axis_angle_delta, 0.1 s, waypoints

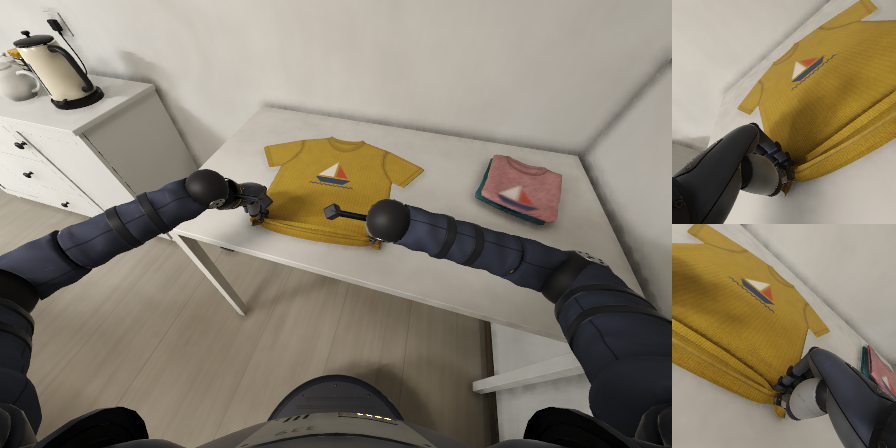R 496 -94 17, 0 1 -100, 97 -23 0, 0, tips 14 38 125, 21 51 126, 2 49 124, -12 47 122, -27 49 109. L 563 200 18, 0 0 -100, -97 23 0, 0, tips 15 -39 124, 22 -52 126, 2 -48 126, -12 -47 122, -27 -49 109. Base. Head 0 52. Camera 124 0 537, 62 0 -78, 0 -100 0

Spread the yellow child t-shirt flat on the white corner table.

right position: 0.4 -0.1 2.2; rotation: -1.00 0.08 -0.04 0.6; thumb: 0.7 4.1 -2.3; index: -0.3 -2.6 -1.3; middle: 0.3 -1.0 -0.6; ring: 0.0 0.1 0.0; little: 0.0 0.1 0.0
left position: 0.3 0.0 2.1; rotation: 0.41 0.90 -0.11 0.1; thumb: 0.5 -3.9 -2.2; index: -0.3 2.6 -1.3; middle: 0.3 1.3 -0.7; ring: 0.0 0.0 0.0; little: 0.0 -0.1 0.0
base: 0.0 0.0 0.0
head: -0.9 -0.1
